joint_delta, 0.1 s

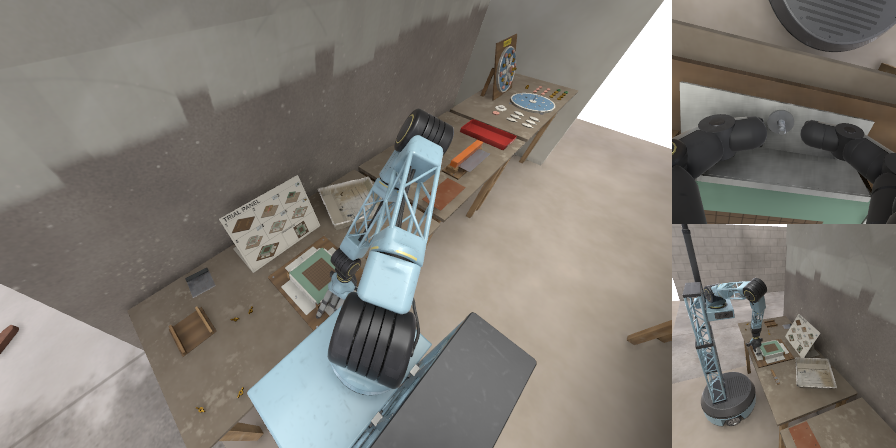R joints 64 70 23 138 -137 31 -15, 321 -188 31, -1 5 -100, -19 98 5, 27, tips 0 -26 158, 30 124 158, 0 24 161, -30 124 157. Torso joints 785. Base. Head -43 50. Camera -3 150 1082, 47 -44 -77, -68 -73 0

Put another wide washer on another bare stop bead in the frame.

R508441501512547457501500t500500500i500501499m500500500r500500500 B500500500
